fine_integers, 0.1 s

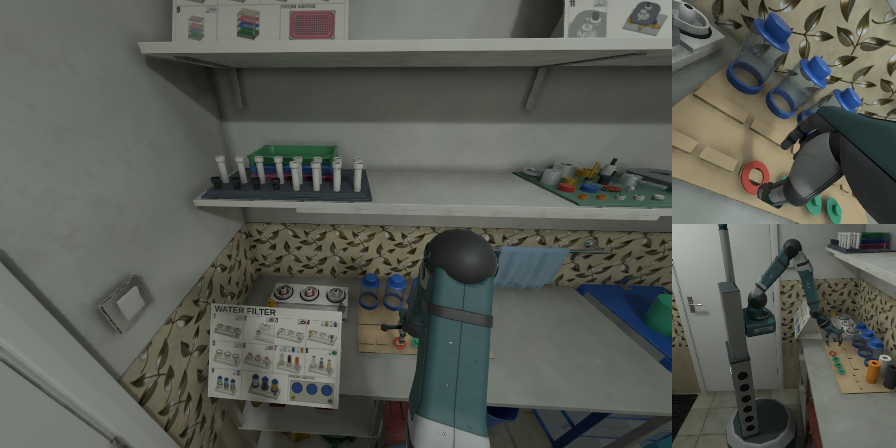R 457 -223 85, 0 0 -100, 85 -52 0, 35, tips 15 12 124, 15 81 126, 6 44 74. Base. Camera 27 148 847, 83 -23 -50, -27 -96 0
45718,-22328,8475,27367,15401,20,3545,1542,1195,12435,1518,8114,12554,623,4367,7408,0,0,0

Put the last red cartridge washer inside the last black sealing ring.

45520,-22684,7567,27444,15288,53,3553,1545,1146,12436,1516,8093,12552,625,4377,7371,3,-1,-1
